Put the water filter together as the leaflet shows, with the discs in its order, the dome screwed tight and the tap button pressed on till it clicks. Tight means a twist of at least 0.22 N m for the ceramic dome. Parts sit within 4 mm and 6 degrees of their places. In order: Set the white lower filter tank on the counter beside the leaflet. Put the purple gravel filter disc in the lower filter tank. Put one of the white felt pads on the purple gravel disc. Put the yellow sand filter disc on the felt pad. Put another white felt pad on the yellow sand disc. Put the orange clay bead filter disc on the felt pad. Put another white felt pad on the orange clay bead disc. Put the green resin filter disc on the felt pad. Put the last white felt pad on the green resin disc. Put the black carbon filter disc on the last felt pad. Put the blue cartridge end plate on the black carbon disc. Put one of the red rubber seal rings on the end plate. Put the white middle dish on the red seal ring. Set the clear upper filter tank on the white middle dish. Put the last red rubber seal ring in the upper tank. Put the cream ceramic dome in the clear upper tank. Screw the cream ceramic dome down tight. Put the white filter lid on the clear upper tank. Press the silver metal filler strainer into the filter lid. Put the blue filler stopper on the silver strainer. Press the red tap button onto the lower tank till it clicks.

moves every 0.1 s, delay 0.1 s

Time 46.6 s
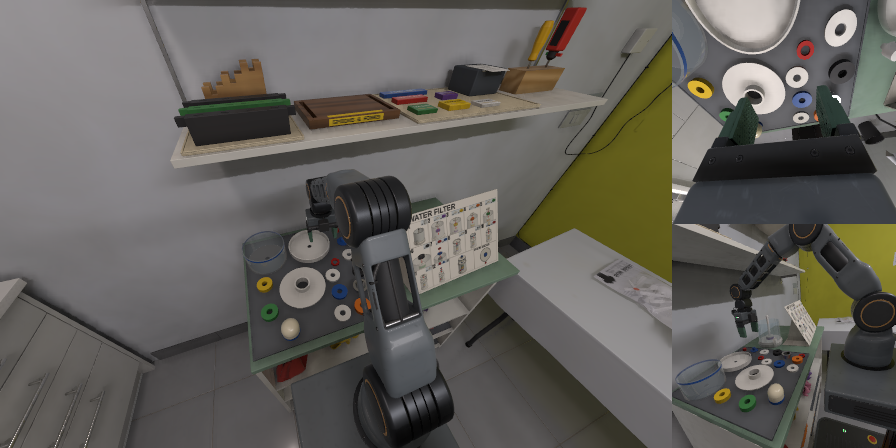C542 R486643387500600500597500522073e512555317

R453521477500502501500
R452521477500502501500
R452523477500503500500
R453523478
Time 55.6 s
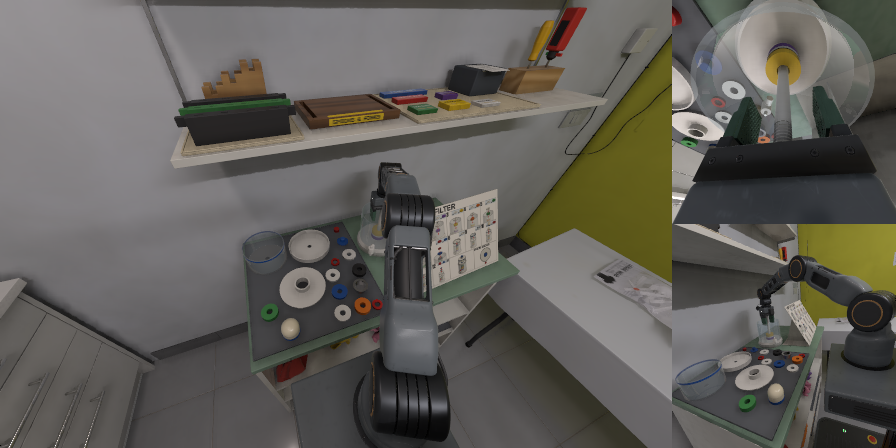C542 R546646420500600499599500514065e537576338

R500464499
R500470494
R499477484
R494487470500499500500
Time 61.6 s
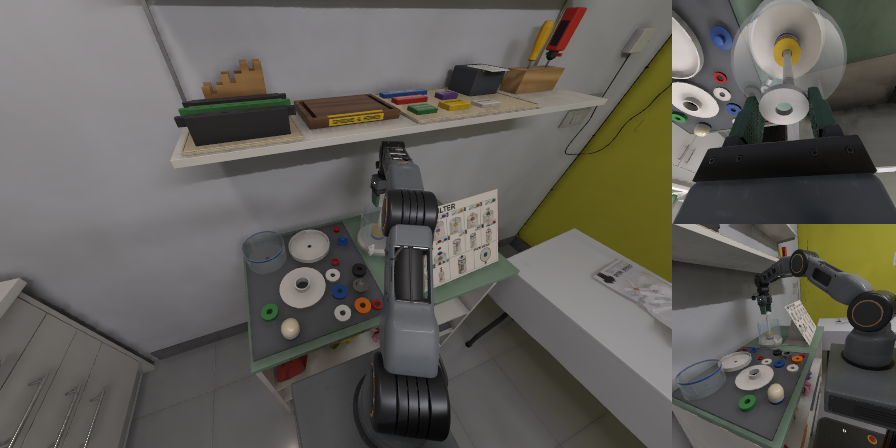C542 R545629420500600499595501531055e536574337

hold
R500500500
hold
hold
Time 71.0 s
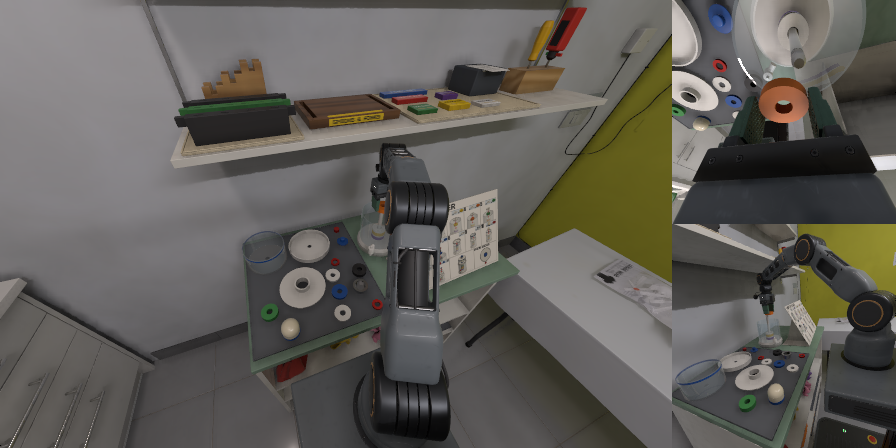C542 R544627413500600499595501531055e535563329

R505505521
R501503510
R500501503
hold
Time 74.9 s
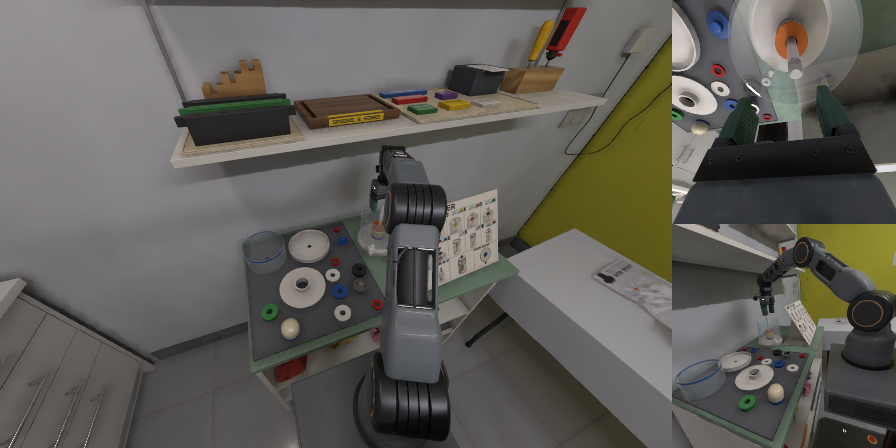C542 R543630411500600500595500531073e535565330

R477521453
R477522453
R477523453
R477524454
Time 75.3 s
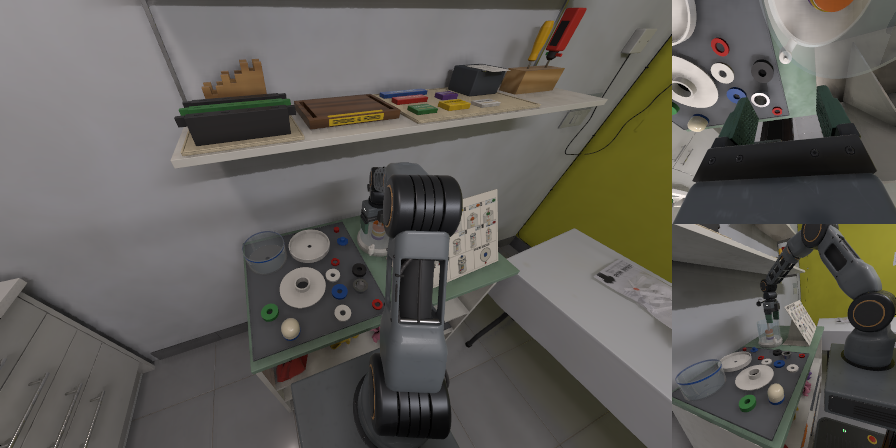C542 R534639392500600500595500531073e531553317

R477524454
R477525455
R477525455
R477525455
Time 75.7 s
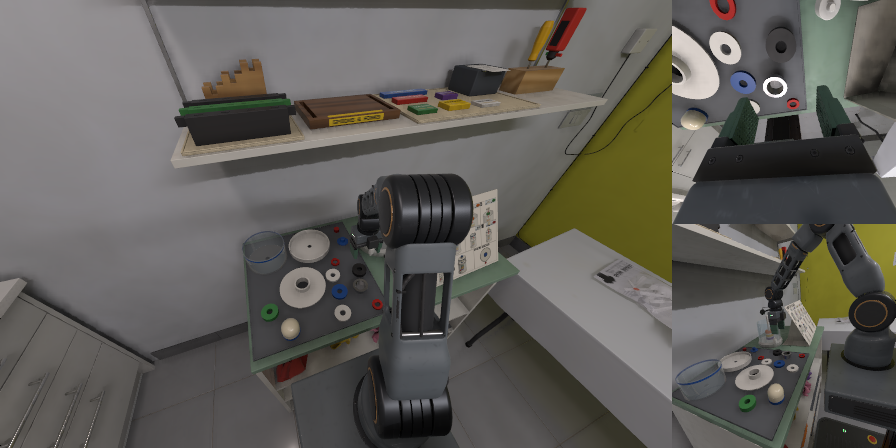C542 R524649373500600500595500531073e527547308

R477525455
R477526456
R477527457
R478528457
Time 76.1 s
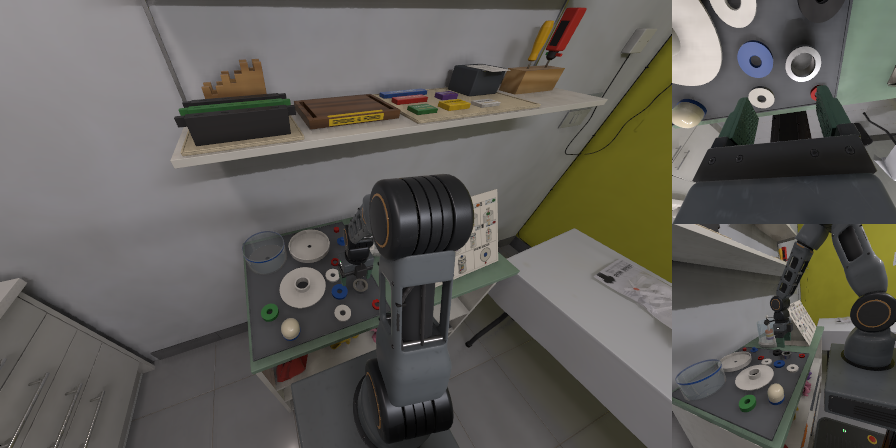C542 R514660354500600500595500531073e524545302

R480529461
R483530467
R489527479
R495521490
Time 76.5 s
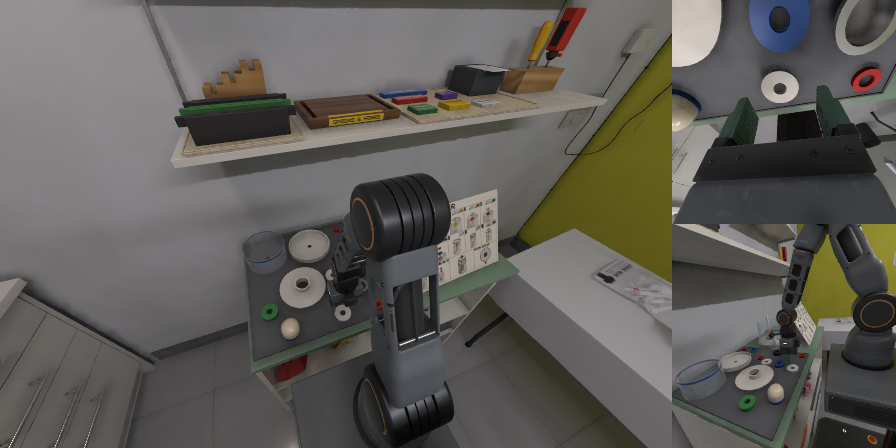C542 R506672339501600500595500531073e518546304

R499512497
hold
hold
hold
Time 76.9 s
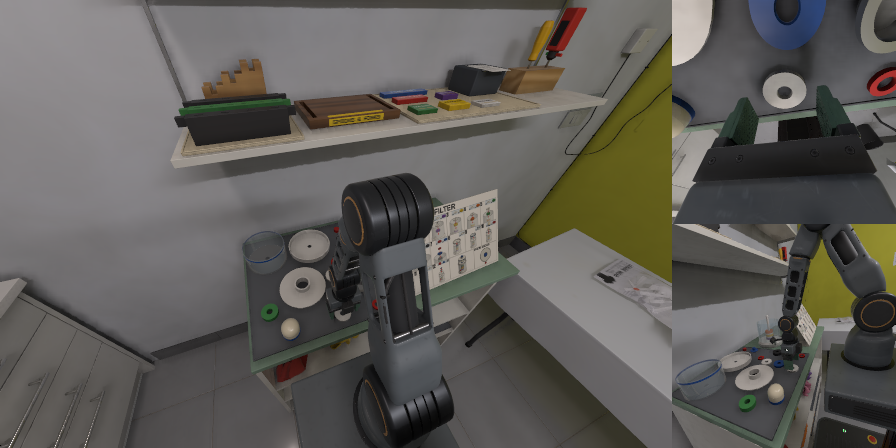C542 R505677338500600500595500531073e516548308

hold
R500508501
R500516501
R500518500
R500514499
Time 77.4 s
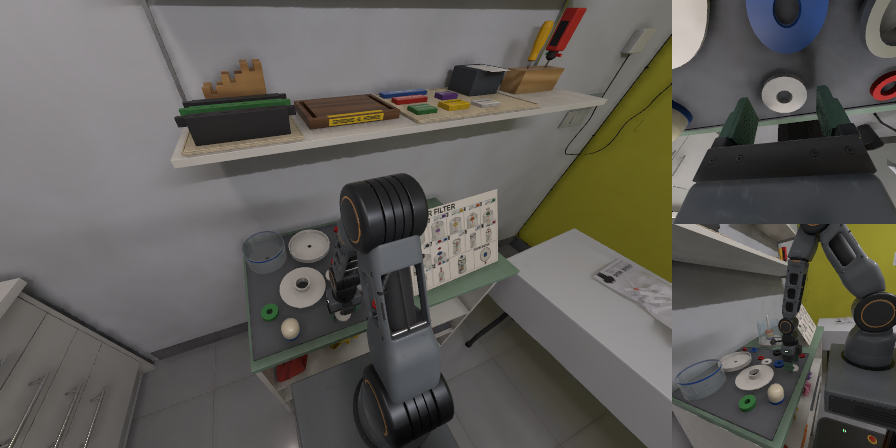C542 R505680338500600499595500531073e515550311

R500508499
hold
hold
hold
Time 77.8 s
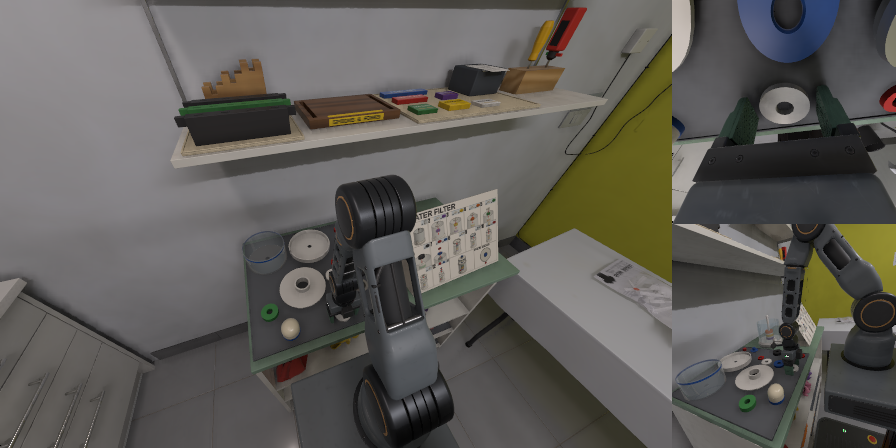C542 R505684338500600500595500531073e513553315

hold
R500500500500500500472
hold
hold
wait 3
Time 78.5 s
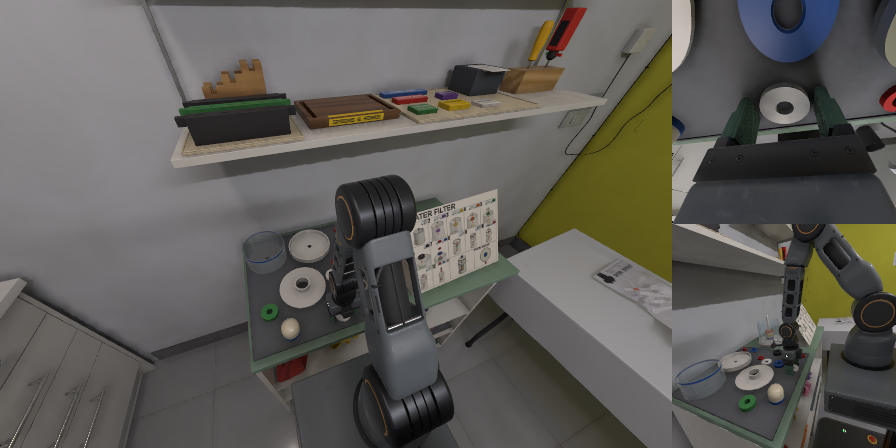C542 R505684338500600500595500531064e513553315

hold
hold
hold
hold
R502490504
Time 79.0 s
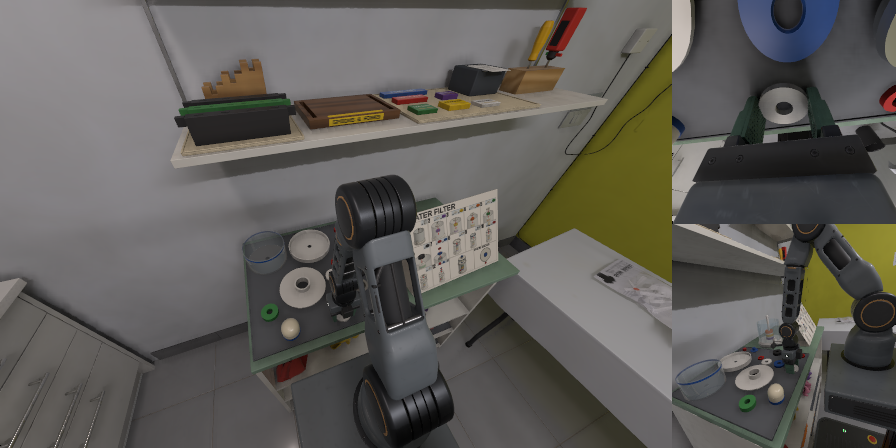C542 R505684338500600500595500531052e513553315

R503480509
R507472522
R512469533
R516468542
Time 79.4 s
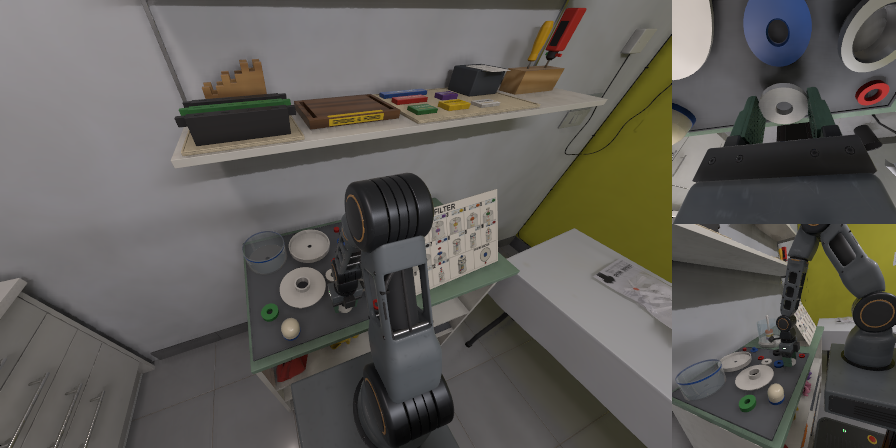C542 R507675344500600500595500531052e517549310

R518469544
R518470545
R519470546
R520469545
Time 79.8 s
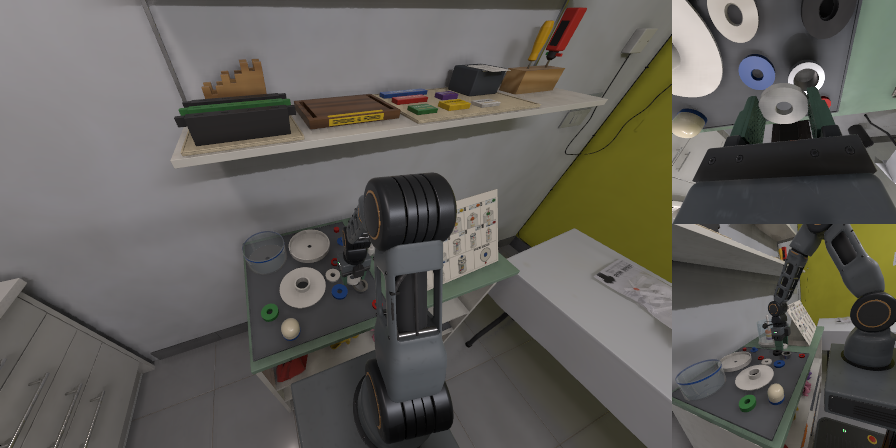C542 R515662362500600499595500531052e523547308

R521470545
R521470544
R522470544
R522470543
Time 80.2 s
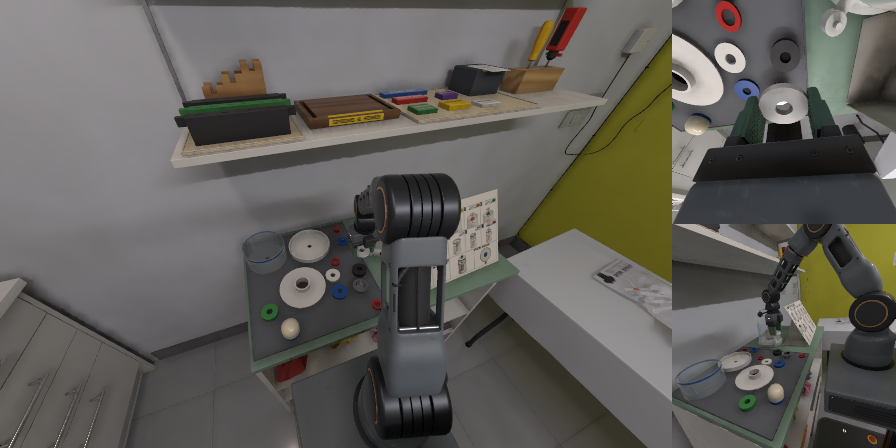C542 R524649380500600499595500531052e526549312

R523470543
R524471543
R525471543
R526472543
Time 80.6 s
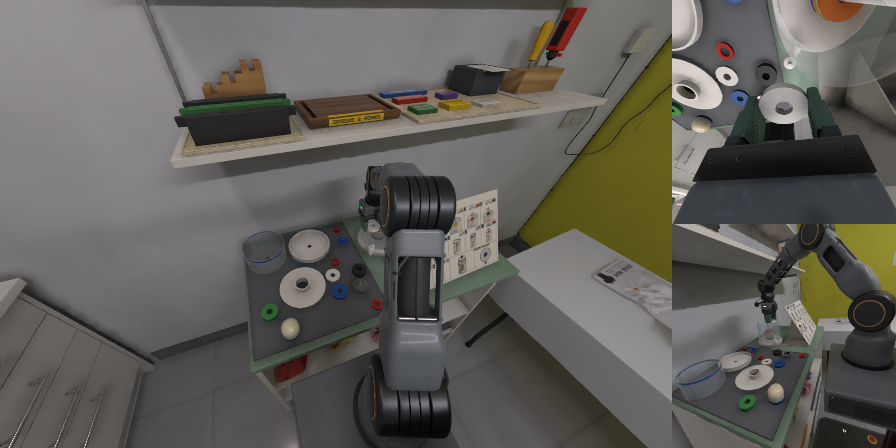C542 R534636398500600499595501531052e530554319

R526474543
R524483540
R519493536
R511506526
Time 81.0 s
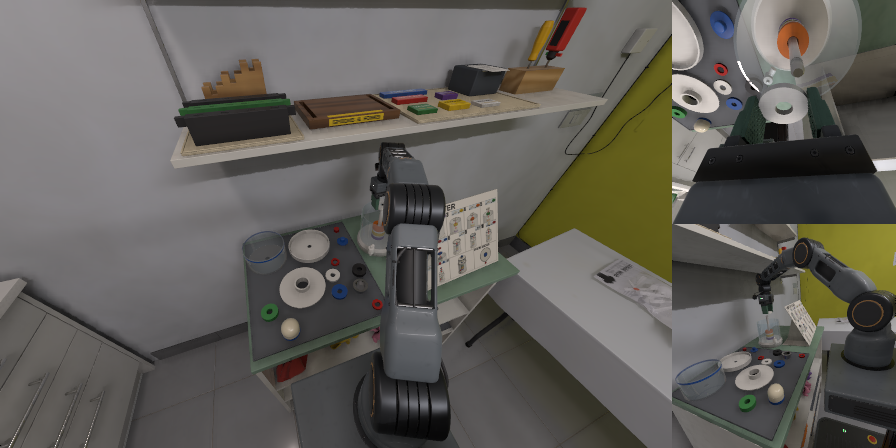C542 R544627415500600499595501531052e535565331

R503513516
R500510507
hold
hold
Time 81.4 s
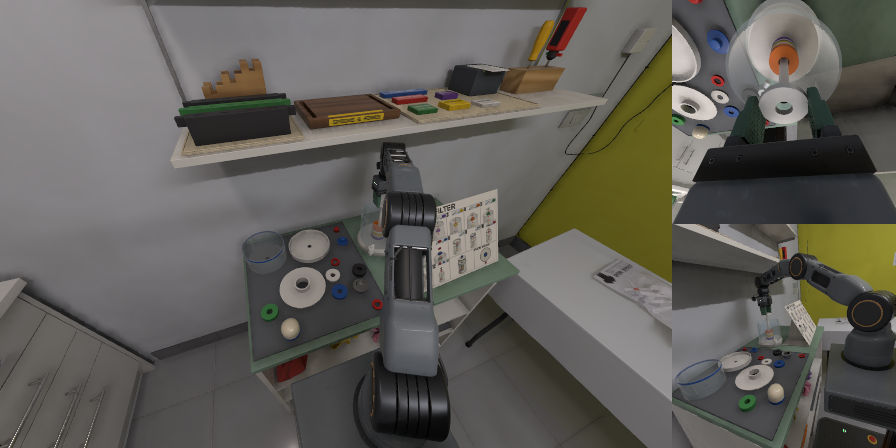C542 R546630421500600499595500531052e536575338

hold
R499501500
hold
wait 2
R500503500
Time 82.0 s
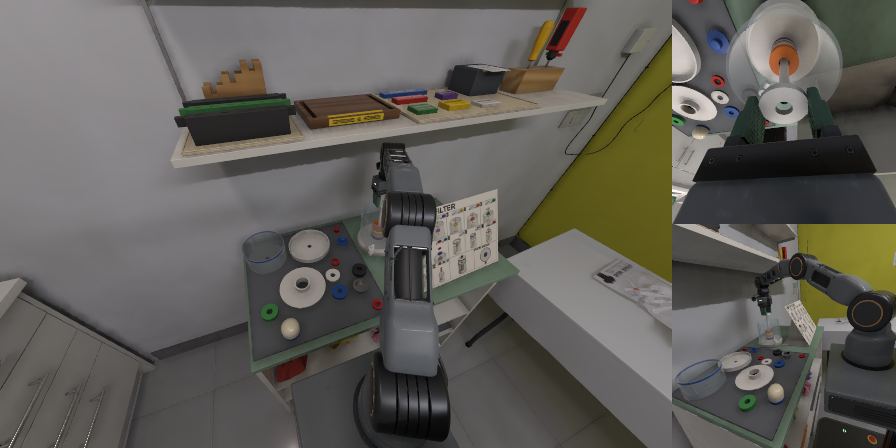C542 R546630421500600500595500531052e536575338

R500507500
R500511500
R500514500
R500522500
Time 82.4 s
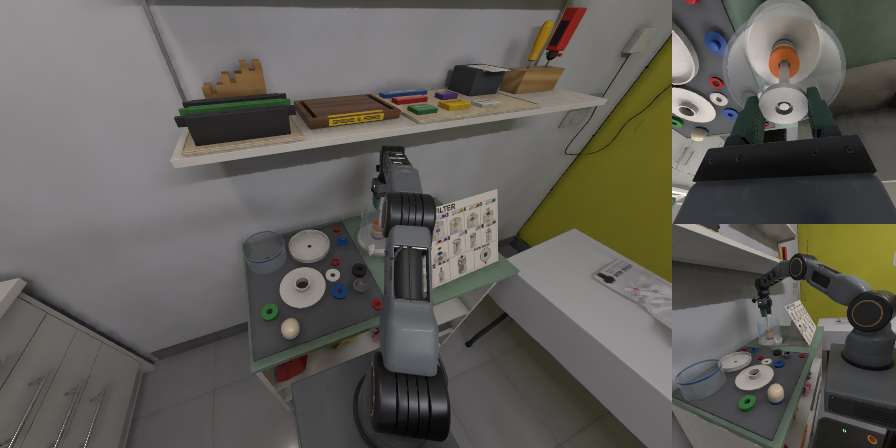C542 R546634421500600499595500531052e536575338

R500529500
R500529500
R500524500
R500514500
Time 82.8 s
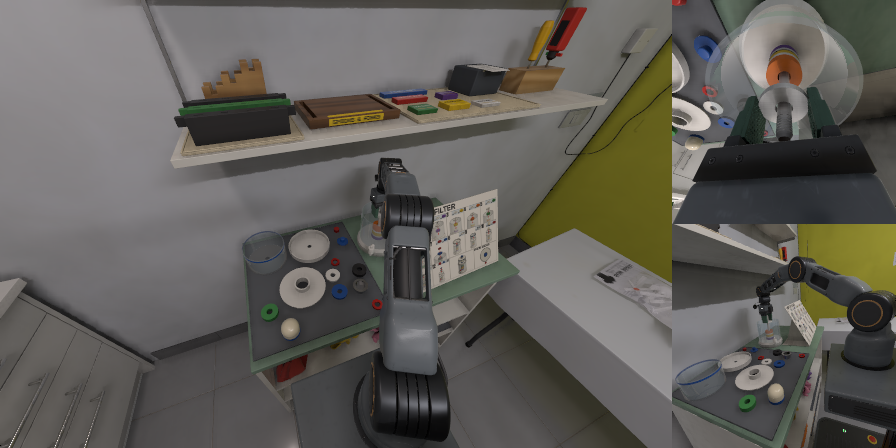C542 R546645421500600499595500531052e536578339

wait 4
R500500500500500500514
R500500500500500500512
hold
hold
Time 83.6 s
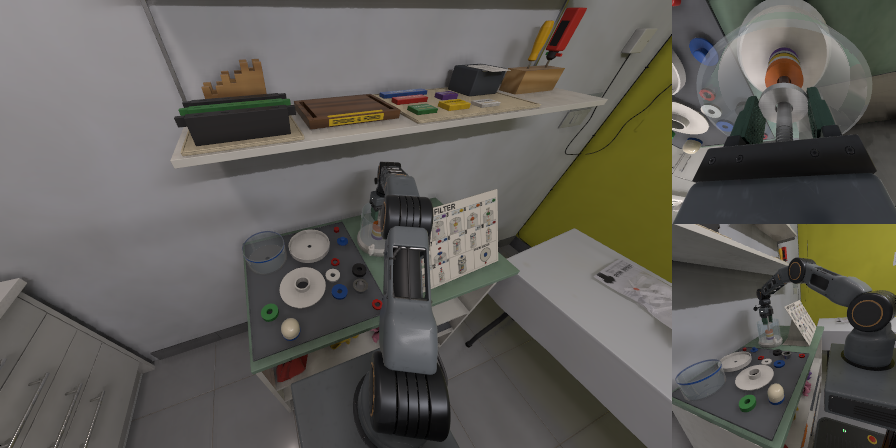C542 R546647421500600500595500531052e537579340

hold
hold
hold
hold
R500486500500500500508
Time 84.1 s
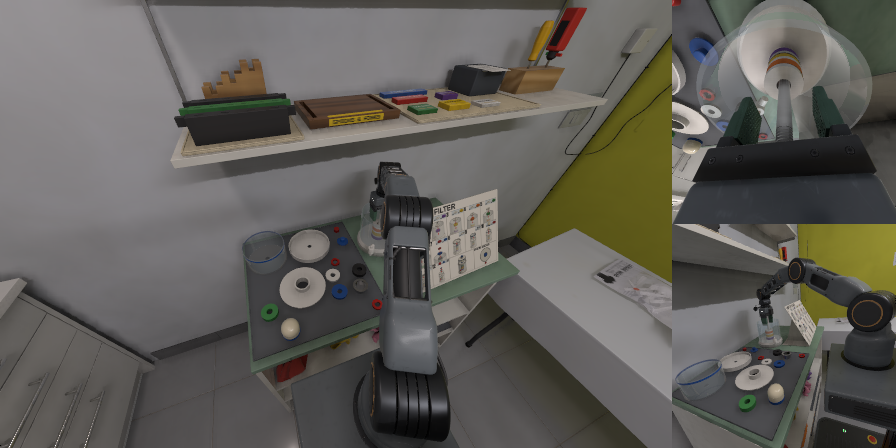C542 R546647421500600500595500531064e537579340

R500472500
R500463500
R500465499
R499471496
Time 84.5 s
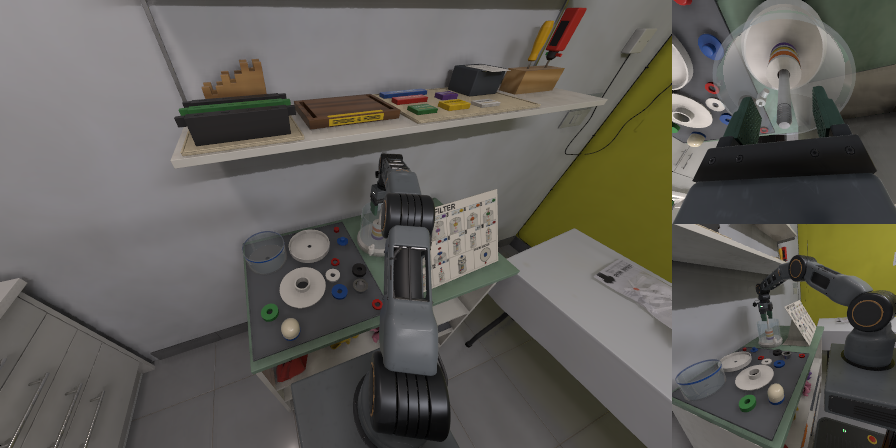C542 R546638421500600500595500531064e536576339

R497479491
R488489482
R477497474
R466504468
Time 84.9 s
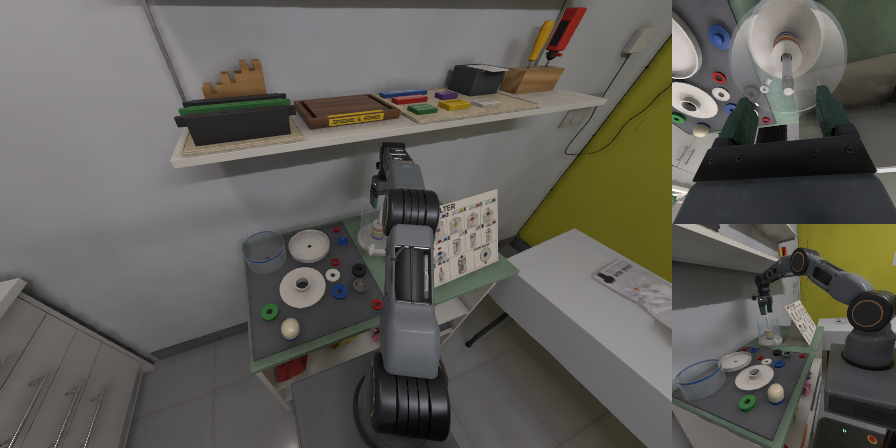C542 R544629417500600500595500531072e535570334

R461509465
R458513465
R457515465
R458516466
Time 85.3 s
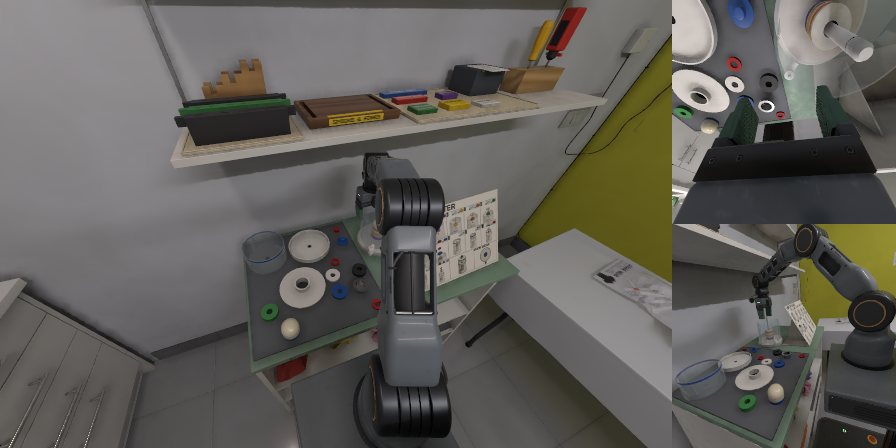C542 R528632404500600500595500531072e529557323

R458516466
R458516466
R457516467
R458516467
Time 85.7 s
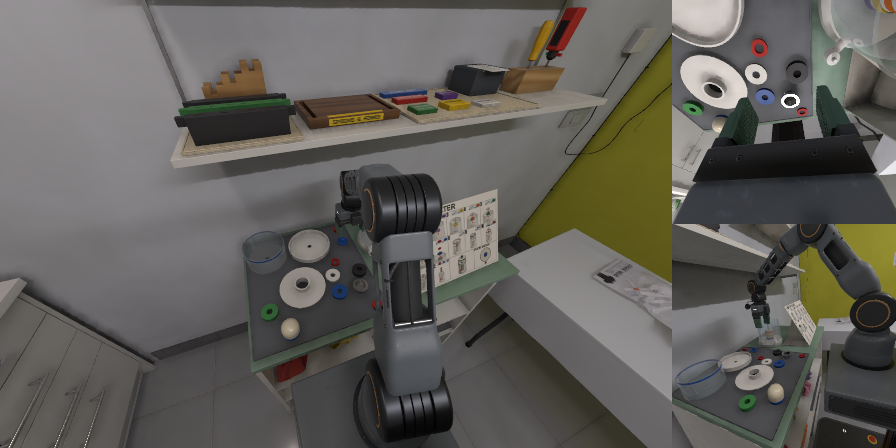C542 R511639389500600500595500531072e522552315

R458517467
R458517467
R458517467
R458518467
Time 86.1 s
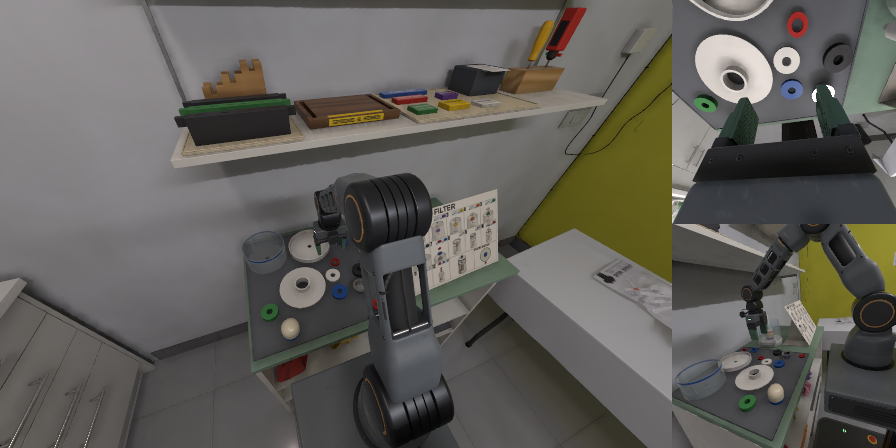C542 R493646376500600500595500531072e515549310

R458518467
R458519467
R458519467
R458519468
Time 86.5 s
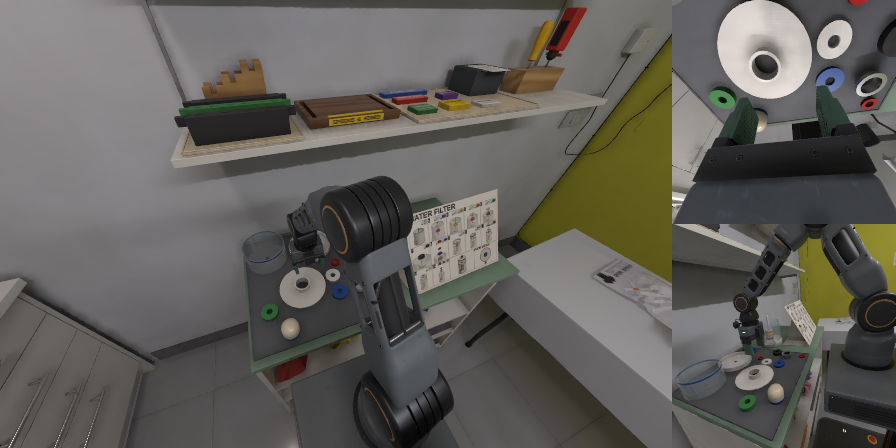C542 R475654362501600500595500531072e508550307

R458519468
R458520468
R459521468
R462523471
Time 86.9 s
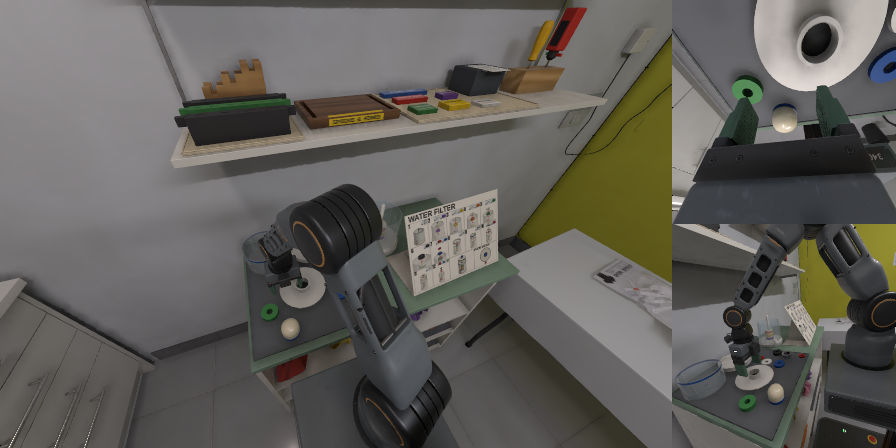C542 R458662349501600500595499531072e498552305

R468524476
R480523485
R491519494
R498511499
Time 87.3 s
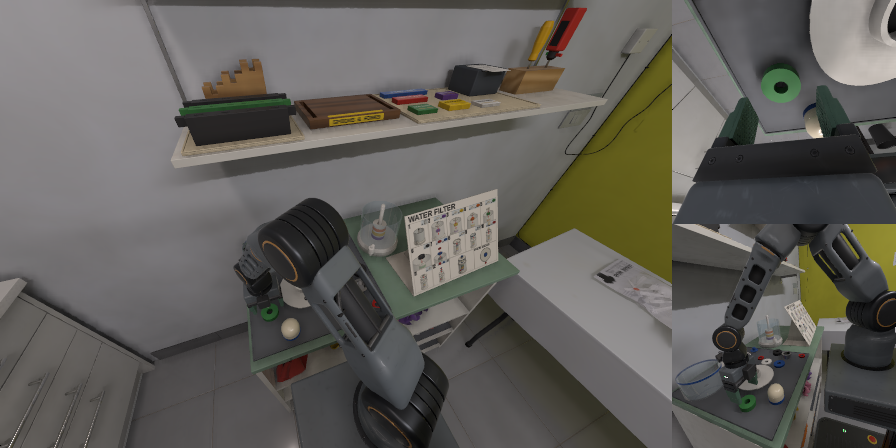C542 R445672339501600500595499531072e488558304

hold
hold
hold
hold
R500509500
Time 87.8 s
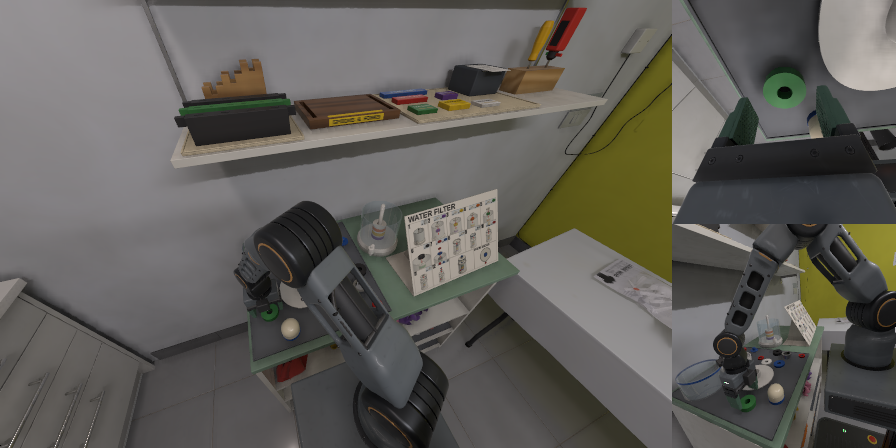C542 R444674338500600499595500531072e486560305

R501518500
R501521501
R500516501
R500508500
